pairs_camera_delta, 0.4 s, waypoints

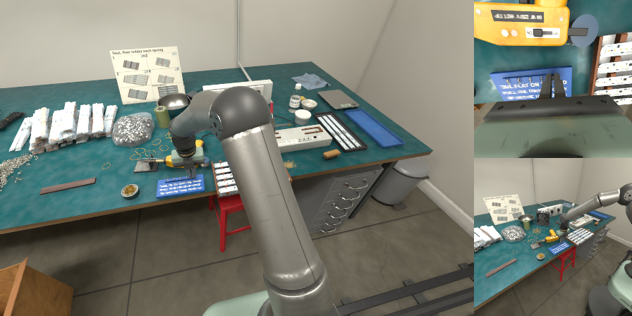R -177 65 803, 0 72 70, 98 -13 13, 4. Base. Camera 640, 0 -72 -70

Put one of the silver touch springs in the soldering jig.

position x=+0 y=-6 z=-6 rotation rx=+0.2 ry=-0.1 rz=+0.3 grip=+2 | base forward=+0 left=+0 turn_left=+0.0
